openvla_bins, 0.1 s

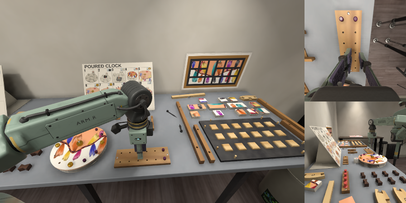R -46 189 476, 0 83 55, 6 55 -83, 20. Base. Camera 1364, 0 -83 -55

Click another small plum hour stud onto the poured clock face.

147 127 129 128 128 128 43 128 128 128
